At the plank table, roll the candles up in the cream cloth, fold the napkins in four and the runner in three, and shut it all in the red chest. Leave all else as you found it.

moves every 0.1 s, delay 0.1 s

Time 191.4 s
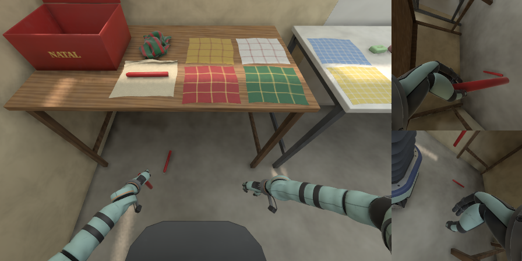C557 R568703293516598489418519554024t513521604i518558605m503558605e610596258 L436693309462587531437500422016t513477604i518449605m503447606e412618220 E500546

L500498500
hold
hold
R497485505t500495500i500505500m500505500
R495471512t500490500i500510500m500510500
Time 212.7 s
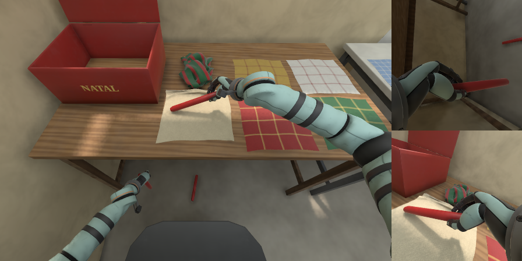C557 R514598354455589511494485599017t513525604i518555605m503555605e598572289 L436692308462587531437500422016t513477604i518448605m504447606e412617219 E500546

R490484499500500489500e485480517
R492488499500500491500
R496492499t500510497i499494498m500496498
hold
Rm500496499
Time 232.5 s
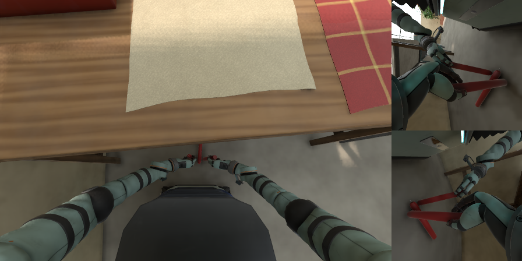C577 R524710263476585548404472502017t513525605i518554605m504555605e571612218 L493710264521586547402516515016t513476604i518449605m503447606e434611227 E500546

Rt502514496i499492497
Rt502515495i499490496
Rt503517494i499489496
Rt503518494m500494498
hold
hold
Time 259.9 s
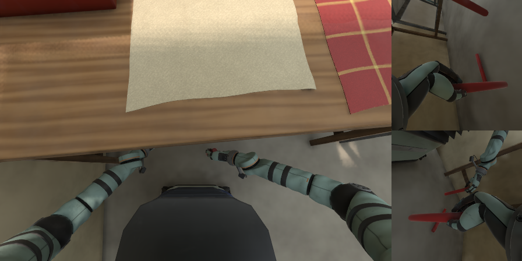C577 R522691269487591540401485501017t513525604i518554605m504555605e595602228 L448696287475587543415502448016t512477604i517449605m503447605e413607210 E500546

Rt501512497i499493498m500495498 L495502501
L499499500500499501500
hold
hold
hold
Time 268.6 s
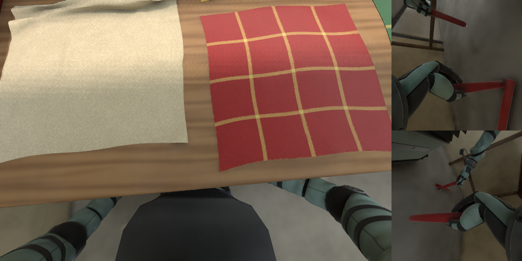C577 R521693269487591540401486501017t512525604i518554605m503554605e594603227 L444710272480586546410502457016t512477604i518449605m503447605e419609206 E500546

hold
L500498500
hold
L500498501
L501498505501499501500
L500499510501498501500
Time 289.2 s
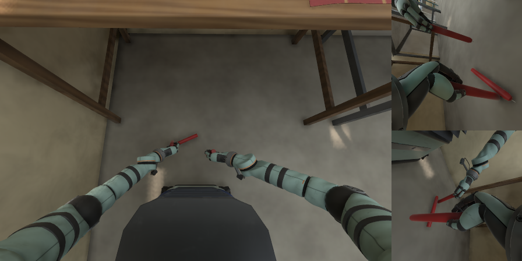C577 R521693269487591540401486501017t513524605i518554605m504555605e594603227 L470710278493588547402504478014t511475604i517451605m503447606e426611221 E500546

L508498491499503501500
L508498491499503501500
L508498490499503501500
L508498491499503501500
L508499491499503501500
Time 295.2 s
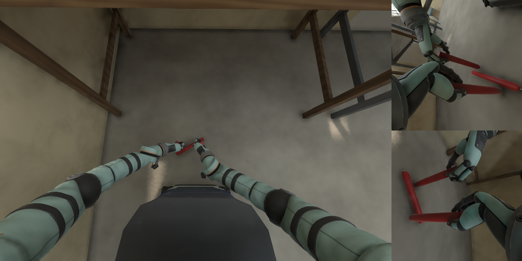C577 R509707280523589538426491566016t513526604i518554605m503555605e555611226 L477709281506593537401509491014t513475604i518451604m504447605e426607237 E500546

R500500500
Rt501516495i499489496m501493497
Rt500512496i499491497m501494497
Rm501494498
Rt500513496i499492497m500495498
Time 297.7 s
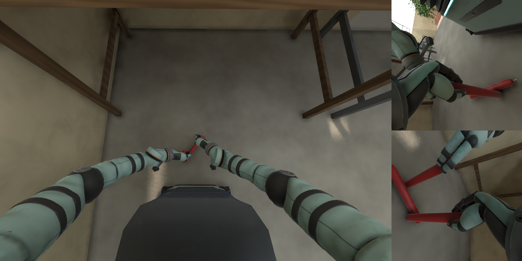C577 R509708288512589544409492541017t512525604i517554604m503555605e558608238 L486709268517593533403510522014t513475604i517450605m504447605e428607239 E500546

R500497501500496500500t503514496i500492498 L508497494500498500500
R499497501500495500500 L507498494500498500500
R499497501500495500500 L507498494500498500500
R499497501500495500500 L508498494500497500500
R499497501500495500500 L508498494
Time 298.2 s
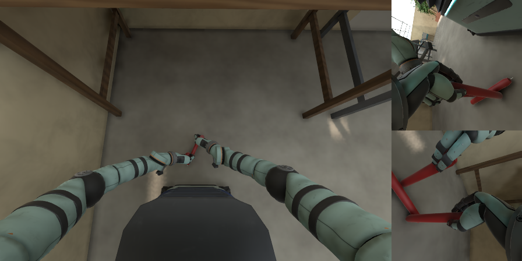C577 R509708289508589545406492533017t513525604i518554605m503555605e558607241 L490709265515593534402509518014t513475604i517450605m504447605e429608236 E500546

R499497500500495500500 L508498494500498500500
R499496500500495500500 L509498495500498500500
R499497499500496500500 L509498495501498500500
R499497499500496500500 L508498495501498499500
R499496500500495500500 L508497495500498499500
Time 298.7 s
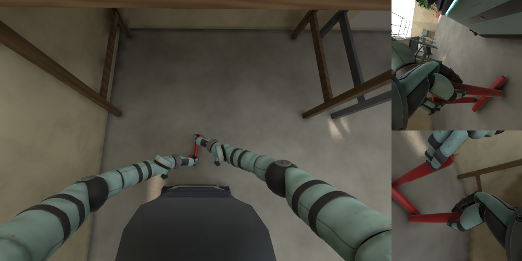C577 R508708289505589545403493524017t513525604i518554605m503555605e557606244 L495709263514593535401509514014t513475604i517450605m504446605e431609233 E500546

R499497500500495500500 L508498496500498500500
R499497499500496500500 L507498497500498500500
Rt500513496m501494497 L504498498
R500497499500499500500 L502498499
hold
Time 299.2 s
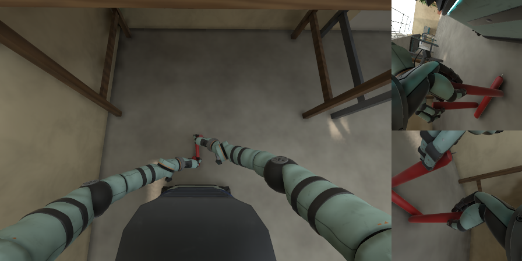C577 R508708289502589546402493518017t513525604i518554605m503555605e557605246 L498709261513593535401510511014t513475604i517450605m504446605e433610231 E500546

hold
Lt500482494m500513494
hold
R501496498 L499497500
R505494497 L497495500
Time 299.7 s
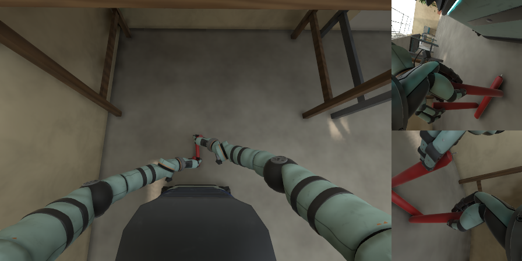C577 R508708289502589546402493517017t512525604i518554605m504555605e557605246 L498709261513593535401510511014t513475604i517450605m504447605e433610231 E500546

R508491496 L495493500
R511489495500499501500 L492491500500499499500
R512489492499497502500 L491491500500499498500
R510492489499496503500t502514496i499491497m500494498 L491493501500499497500
R508494487499495504500t502516495i499490497m500493498 L492495502499498496500
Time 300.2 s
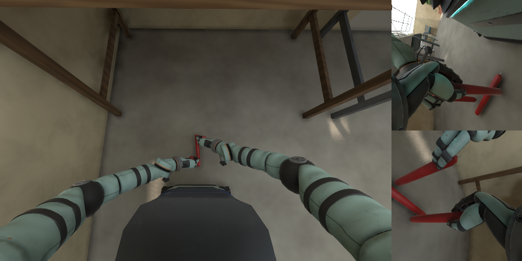C577 R513705287499589545401491515017t512525604i518554605m504555605e570604246 L495706261514593535401512510014t513475604i517450605m504447605e426609231 E500546

R508495486499495504500t502514496i499491497m500494498 L493497503499498495500
R508495486499495504500t501514496 L493497503500498495500
R508495485498494505500t501513496 L493496502500498496500
R508495486498494504500 L493496502499498496500
R507495487499495504500t501516495m501494498 L494496503499498496500
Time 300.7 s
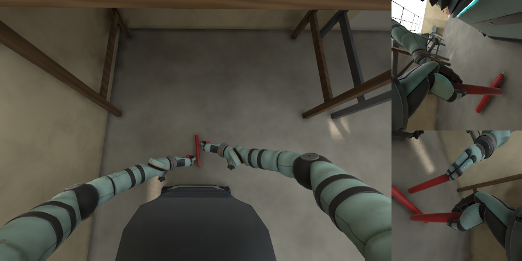C577 R517703279487590542401483505016t513525604i517554605m503554605e577602248 L491705263521592534402520506014t513475604i517450605m504447605e423609229 E500546

R508495487499495504500t500514496m501495498 L493497503500497496500
R507496486498495504500 L493497502500498495500
R508496486499495504500 L493496502499498495500
R508496486499494504500 L493496502499498496500
R507496487498495504500 L493497502500498496500
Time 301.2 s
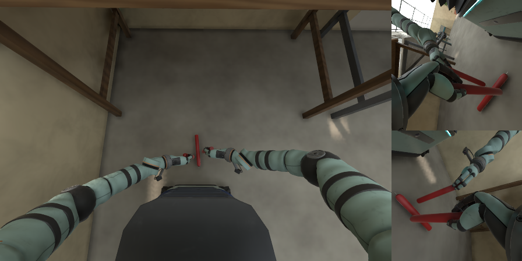C577 R521702271476589538403476496017t513525604i517554605m504555605e581600249 L487704265527590533404528501014t513475604i517450605m504447605e422609228 E500546

R506496490499496503500 L495497502500498497500
R504497494 L497497501499499498500
R501498497
hold
hold
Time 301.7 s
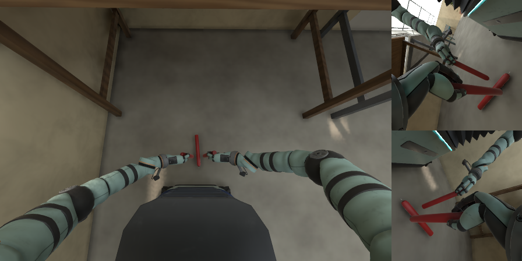C577 R523701267472589536404473492017t512525604i517554605m504555605e582600249 L485703265530590533405532499014t513475604i517450605m504447605e422609228 E500546

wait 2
B501500500
B510500500
B522500501
B527500501
R500499500 B522500500
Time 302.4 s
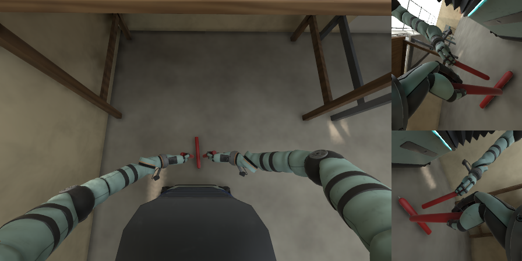C577 R522702268472589536404473492017t512525604i517554605m504555605e582600251 L485703266530590533405532499014t513475604i517450605m504447605e422609230 E500546

hold
hold
hold
hold
hold
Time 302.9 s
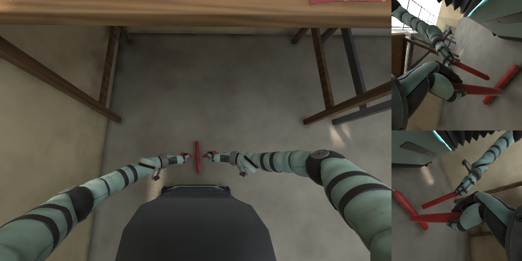C577 R522701268472589536404473492017t512525604i517554605m504555605e582600250 L485703266530589533405532499014t513475604i517450605m504447605e422609228 E500546

hold
hold
hold
hold
R502494500
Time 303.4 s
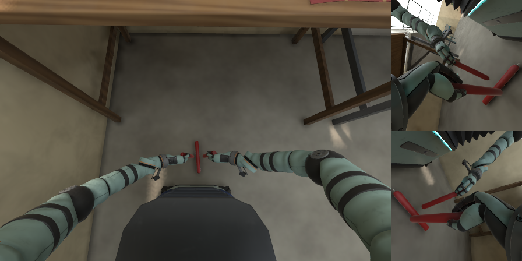C577 R522701267472589536404473492017t512525604i517554605m504555605e582600249 L485703265530590533405532499014t513475604i517450605m504447605e422609228 E500546

R504488500
R505484500
R506483500499501500500
R507482501
R506482500
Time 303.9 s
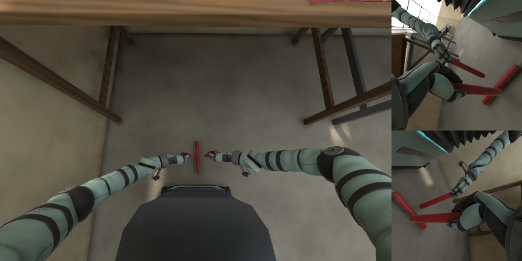C577 R525695268472589535404473493017t512525604i517554605m504555605e591594251 L485703265530590533405532499014t513475604i517450605m504447605e422609228 E500546

R504486500
R503490500500500500500
R502494500
hold
R500498499
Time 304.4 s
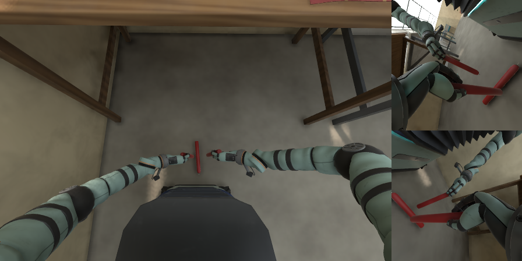C577 R527690268473590535404473493017t512525604i517554605m504555605e595591252 L485703265530590533405532499014t513475604i517450605m504447605e421609228 E500546

hold
R503499500500500499500
R519502501499503493500
R536505502497506487500
R544504501496505484500
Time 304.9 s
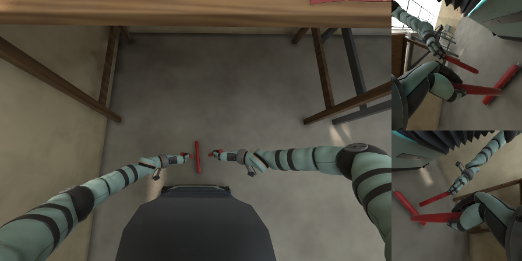C577 R533691268481592535402481496017t512525604i517554605m504555605e600589250 L485703265530590533405532499014t513475604i517450605m504447605e422609228 E500546

R547501499496504484500
R548498497495502485500
R545495496495500486500e525491475
R532495497494501491500t502515496e518497474
R519495498493502495500t502517495i500490497m500494498e509498488
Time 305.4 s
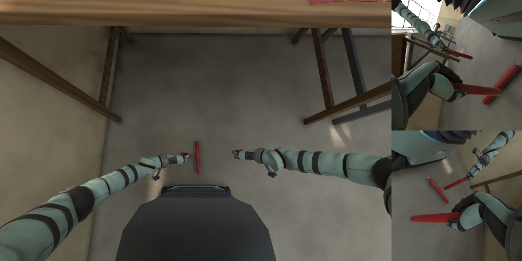C577 R560692267508596525400508501017t512525604i517554605m504554605e612584240 L485703265530590533405532499014t513475604i517450605m504447605e422609228 E500546

R512495498493502498500t502515495i500491497
R507492497493501501500t501514496i499492498m500495498e504497497
R499491497495499506500e503503488
R493491498498498509500e501509479
R486492500502498511500i500491497m501494498
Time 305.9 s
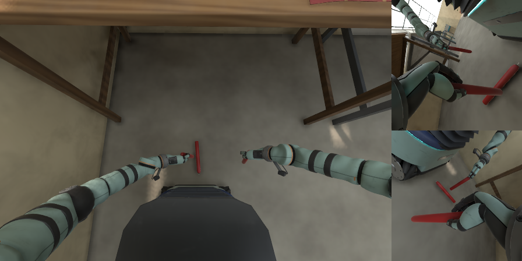C577 R563689265505599514400505501016t513525605i517554605m503555605e615584234 L485703265530590533405532499014t513475604i517450605m504447605e421609228 E500546

R481493503505497512500
R481494506507498512500t501517495i500489497
R482493509509500511500t501515495i499491497
R484493512510502510500t501514496i499492497m500495498
R486493513511503509500
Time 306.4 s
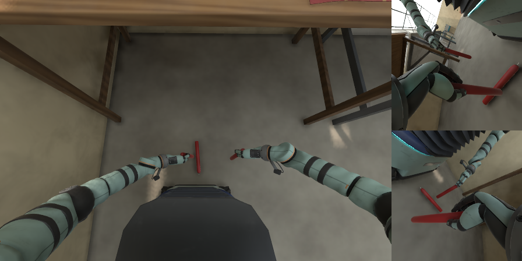C577 R553686269483595525401483498016t513525605i518554605m504555605e610593222 L485703265530590533405532499014t513475604i517450605m504447605e421609228 E500546

R488498507508502506500t501516495i499490497m500494498
R488505500503500502500t501518494i499489496m500493497
R486509496501498501500t501516495i499490497m500494498
R483510495501498501500t501514495i500491497
R482510495501498502500t501517495i500490497m501494498 Lt499482494i500506498m500513493
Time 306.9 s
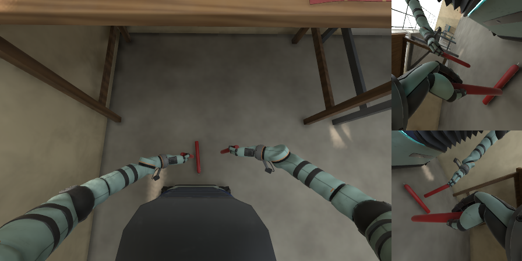C577 R545688272475591533403475497016t513525605i517554605m503554605e602599219 L485703265530590533405532499014t513475604i517450605m504447605e421609228 E500546

R482510495t501519493i500489496m501493497
R482511496501498501500t501520493i499488496
R482511496501498502500
R482510496501498502500t501519493
R482510495501498501500
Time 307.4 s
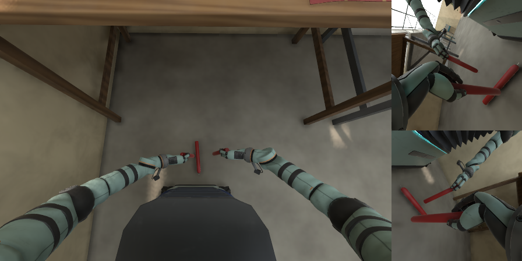C577 R535695270471589534404471493016t513525604i517554605m503554605e592605221 L485703265530590533405532499014t512476604i518451604m502447605e421609228 E500546

R482511495500498501500
R483510496500498501500
R486507497501499501500
R491504497
R495501498t501516495i500490497m501494498
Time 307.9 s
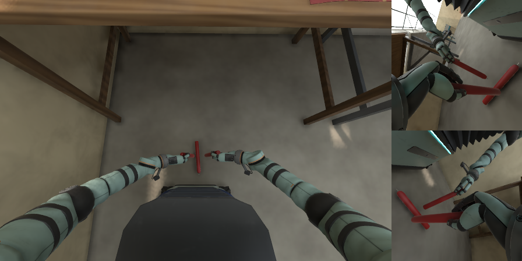C577 R526701268468588534405469490016t513525604i517554605m503554605e582609222 L485703265530590533405532499014t512476604i518451604m502447605e422609228 E500546

Rt500514496i500491497
R500498500500499500500t500513496i500492497m500495498
hold
Ri499492498
R500499500
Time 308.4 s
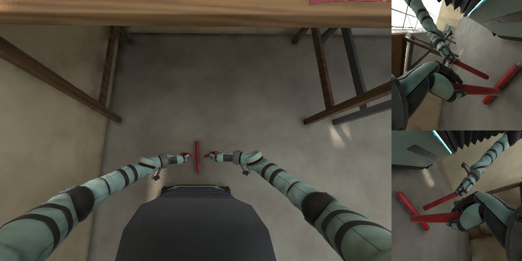C577 R525702267467588534405469489016t512525604i518554604m503555605e581609223 L485703265530590533405532499014t512476604i518451604m502447605e422609228 E500546

R498500500 L500500499
R496502499 L500503499499500500500
R495504499 L500505498499499500500
R494504499499500499500 L500506498499499500500
R494505499 L501506498
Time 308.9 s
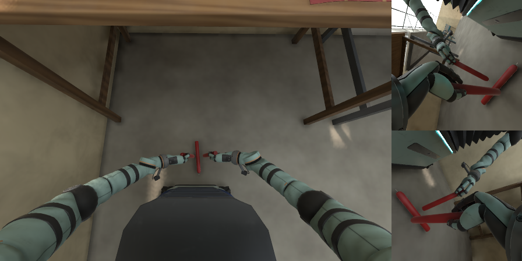C577 R524704267468588534405470489016t512525604i517554605m503555605e577610225 L486706265530590532405532497014t512476604i518451604m502447605e426610228 E500546

R495506500 L501507498
R496506500t501514496i500491497m501494498 L501507499
R498506500t501513496i500492497 L501506500
R498505500t501514496i500491497 L501504499
R499503499t501517495i499490497 L500502500
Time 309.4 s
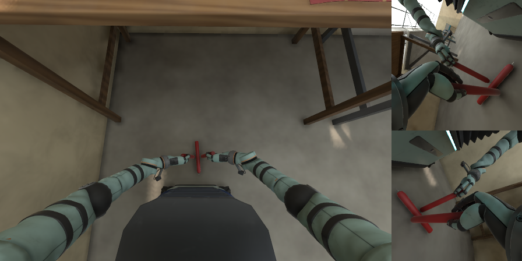C577 R521708267468589533405470489016t512525604i518554605m504555605e568610229 L486710264530590532405533497014t512476604i518451604m502447605e435610231 E500546

Rt502519493i499489496m500493497 L500500500
Rt501513496i499492498m500494498
hold
hold
R498498499 L501497499
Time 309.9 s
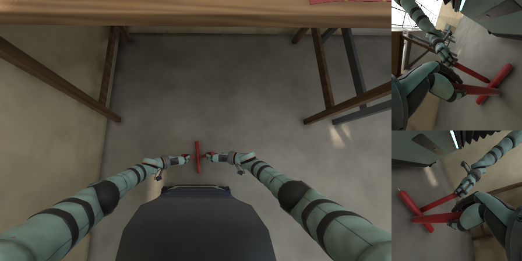C577 R521709267468589533405470489016t512525604i518554605m503555605e567610230 L486711264530590532405532497014t512476604i518451604m502447605e438610231 E500546

R497498499 L503497499
R496497499 L504498499
R496497499 L504498499
hold
hold
